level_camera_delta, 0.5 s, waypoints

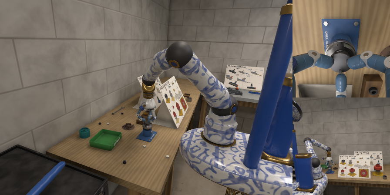R 22 459 911, 1 100 0, -61 1 79, 26, tips 0 -22 132, 17 10 131, -18 10 132. Base. Camera 1416, 1 32 95, 100 -3 0

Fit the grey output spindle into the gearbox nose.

R500511500500499500485t500508495i490494493m512493492 B500500500
